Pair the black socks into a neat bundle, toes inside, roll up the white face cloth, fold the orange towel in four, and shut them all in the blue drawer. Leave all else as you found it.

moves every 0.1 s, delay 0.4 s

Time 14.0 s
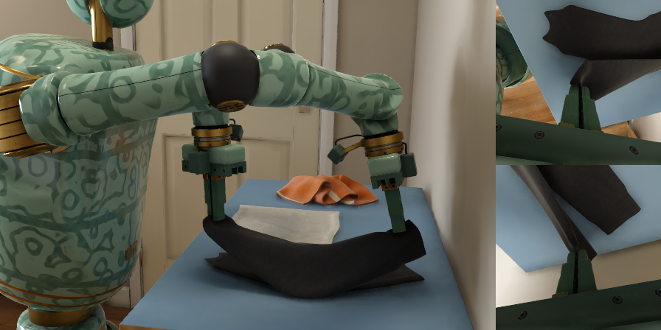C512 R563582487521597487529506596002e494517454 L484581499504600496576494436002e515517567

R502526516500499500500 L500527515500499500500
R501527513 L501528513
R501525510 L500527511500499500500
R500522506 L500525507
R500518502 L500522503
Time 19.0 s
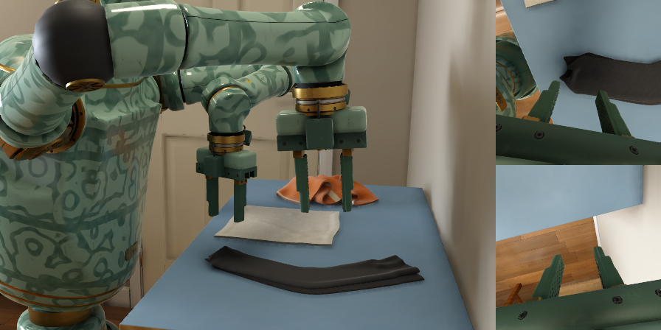C512 R526559433508600498598492481043e456505401 L488592515499600500579501439050e518526580

L499509501
L499507501
L499504501
L499503501
L499502501
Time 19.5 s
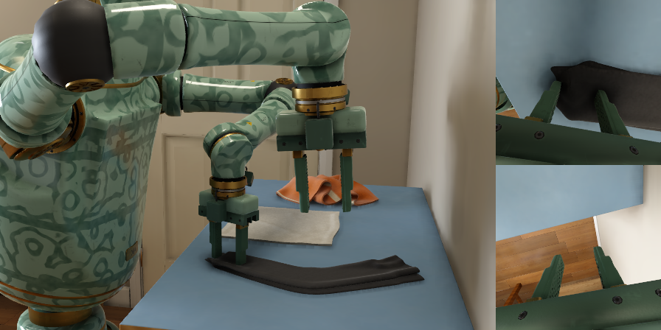C512 R525559433508600498598492481043e456505401 L489607514500600499579499439049e518536579

hold
hold
L500502500501500501490
L501502500501500501490
L501502499500500500490
L502502499500499500490
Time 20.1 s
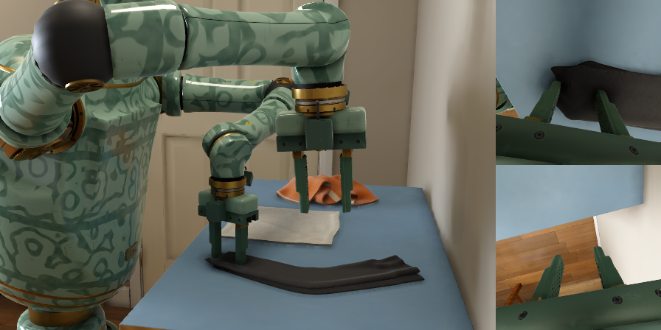C512 R525559433508600498598492481043e456505401 L489607514500600500579499439049e518536579

L502502499501500501490
L502502499501500501490
L501502500500500500490
L500502500500500500490
L499502500500500500494
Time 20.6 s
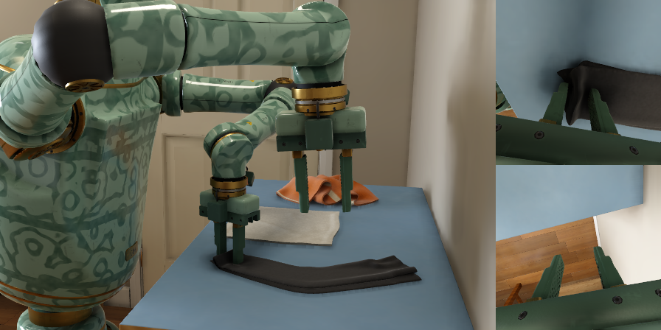C512 R525559433508600498598492481043e456505401 L490607513500600500579500439021e518536578

L499502500500500500495
hold
hold
L504485498502500503500
L510469495504500506500
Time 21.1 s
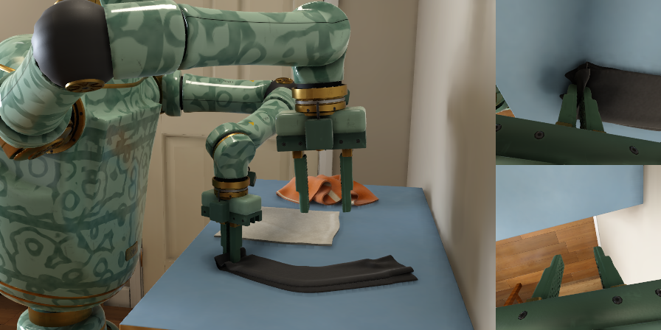C512 R525559433508600498598492481043e456505401 L490607513500600500579499439007e518536578

L517465491505500507500
L522470488506500508500
L527479486506500508500
L530488485506500508500
L531499485506499508500
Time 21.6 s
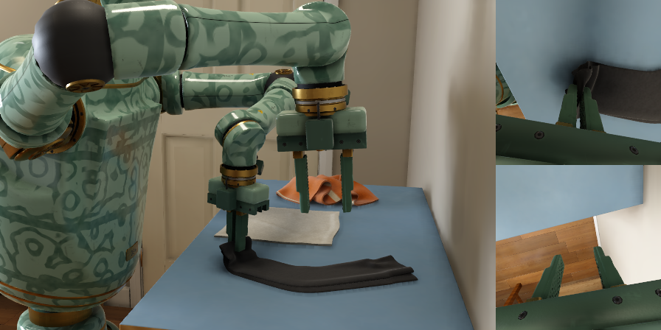C512 R525559433508600498598492481043e456505401 L495597511494600505579508439007e518529577

L530509485506500508500
L524516489505500506500
L516519493504500504500
L511521495503500503500
L509521496502500502500
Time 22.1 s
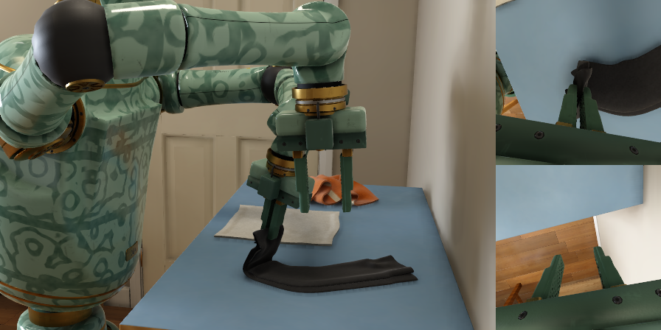C512 R525559433508600498598492481043e456505401 L511593502478596516576527441006e516528565

L505514498
hold
hold
hold
L501499500500500500509
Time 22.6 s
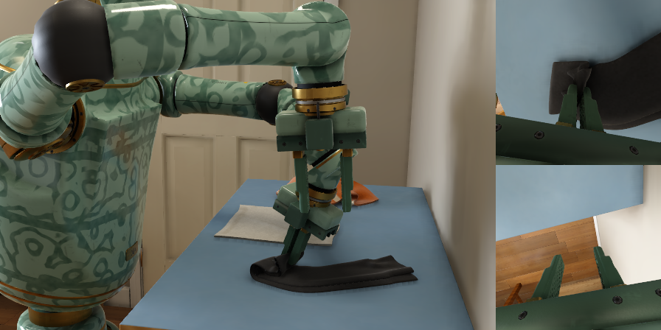C512 R526559433508600498598492481043e456505401 L517603499472594521574535443006e514536557

L501498499500500500524
L501498498
L501495498500500500503
L501480498
L500466499499500499507
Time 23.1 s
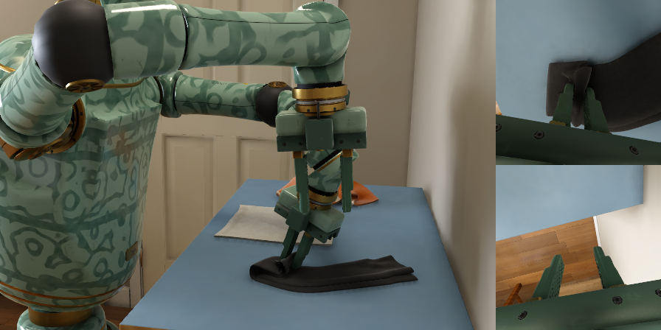C512 R525559433508600498598492481043e456505401 L517603499472594521574535443030e514536556

L494468502496500494500
L487477506492500489507
L481482510490500487500
L478481511489500486508
L476481512489500486500
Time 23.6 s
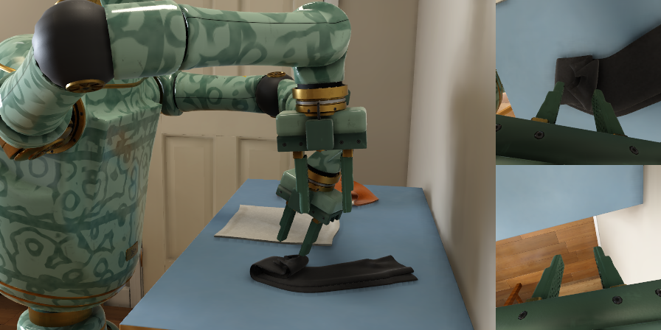C512 R525559433508600498598492481043e456505401 L517592498476595519575530442040e515529559

L477482512490500488500
L485489508494500493500
hold
L499500499500500500500
hold
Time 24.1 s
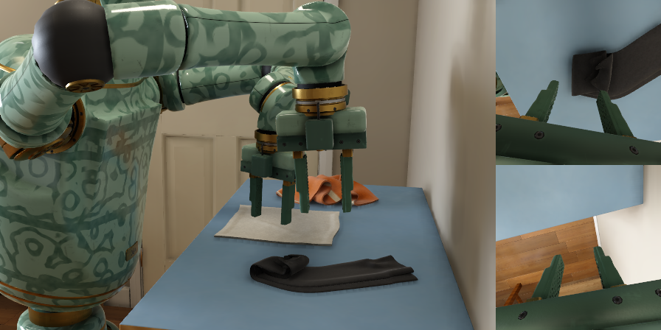C512 R525559433508600498598492481043e456505401 L506582505501600499579498439055e517519577

L500503500
L502521499500499499500
L505541497499497498500
L506550496498497497500
L505549496498497497500
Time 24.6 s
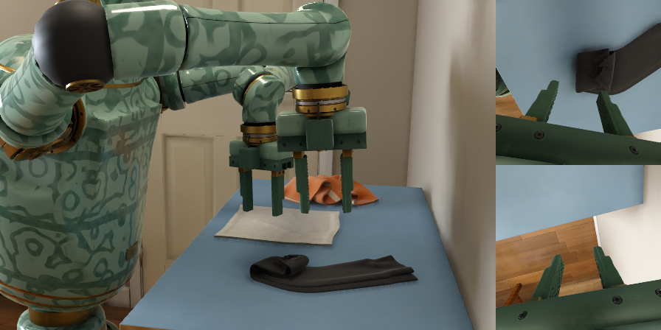C512 R525559433508600498598492481043e456505401 L505581505503600497579495439055e517518578

L502538498
L501526500
L500513500499500499500
L499506501
L500504501
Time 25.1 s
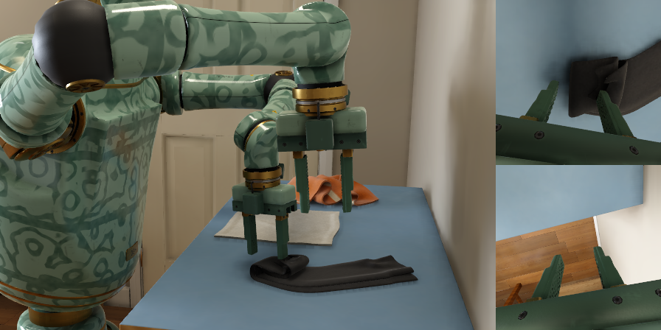C512 R525559433508600498598492481043e456505401 L507604503507600495582492443055e518534575

L500502501
hold
hold
hold
L500503500501500501479
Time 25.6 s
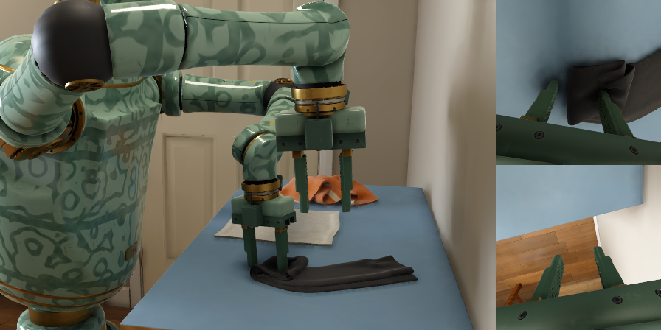C512 R525559433508600498598492481043e456505401 L507606503508599493582489443055e518536576

L502503499
L504503498501500501464
L504503498
L503504498501500501492
L503503498501500500493
L502503499
L502502499
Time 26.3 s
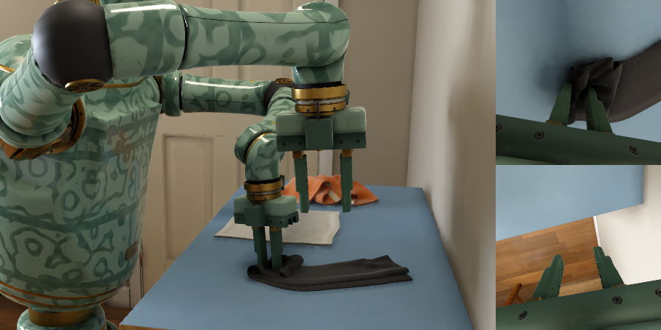C512 R525559433508600498598492481043e456505401 L509606502508599493581489443015e518536575

hold
hold
hold
L507486500501493504500
L514471500501485508500
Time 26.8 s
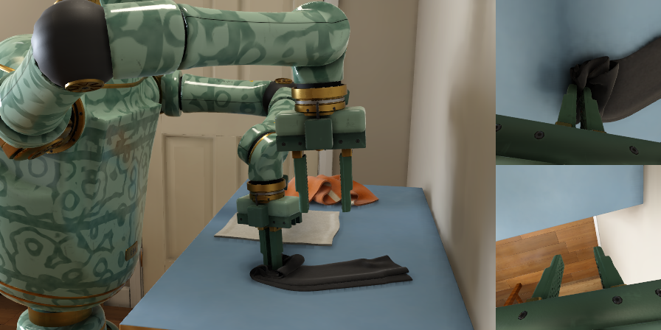C512 R525559433508600498598492481043e456505401 L510606501508599494581490443007e518536574

L518468500501483509500
L520473500501483509500
L523478499501483509500
L525482499501483508500
L526488500501483508500
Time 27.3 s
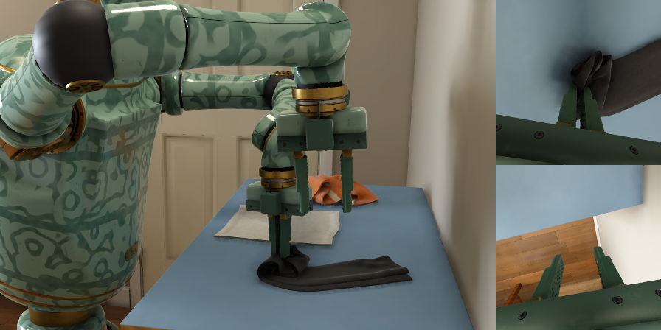C512 R525559433508600498598492481043e456505401 L515597501500600497590498457007e518530575

L527493500501483509500
L528499500502483509500
L529504500502483508500
L527509500501484507500
L523512500501485507495
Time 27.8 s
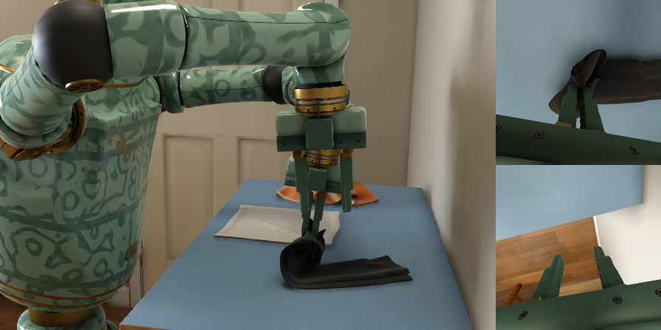C512 R525559433508600498598492481043e456505401 L529589500484599496598515488007e518526572

L519515500501487506500
L516518500501489504500e495521484
L513521500501490504500e493524482
L510521501501491504500e492521481
L505513500500494502500e494512488
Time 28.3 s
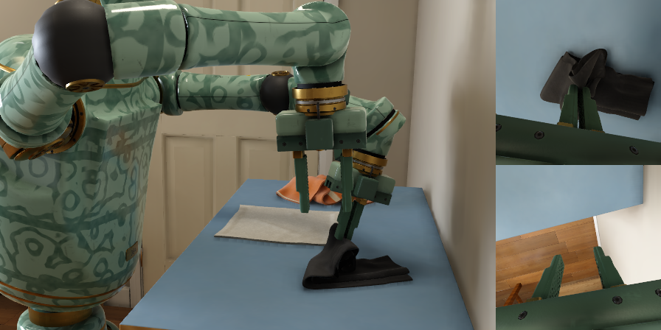C512 R525559433508600498598492481043e456505401 L543594500471595493594530517005e516533562

L501505500e499504497
Le500501500
hold
hold
L501499500500500500512
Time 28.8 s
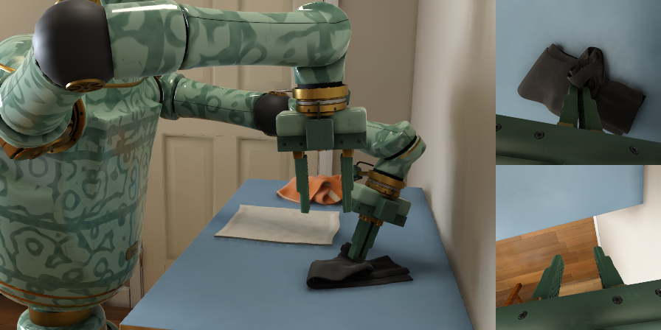C512 R525559433508600498598492481043e456505401 L547602500467594490589535529005e513541555

L502498501500500500529
L502497501
L502495500500500500505
L503484501e500496497
L503474501501501499505e501491500
